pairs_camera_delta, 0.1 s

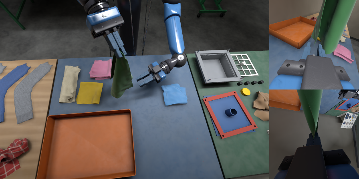R -45 -115 385, 44 86 27, 79 -51 34, 6. L 28 -39 615, -87 49 2, -46 -83 33, 26. Base. Camera 704, 6 -39 -92

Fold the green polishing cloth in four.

R: rotation rx=+0.0 ry=+0.0 rz=-0.1 grip=+1 | L: position x=+0 y=+0 z=+0 | base forward=+0 left=+0 turn_left=+0.0
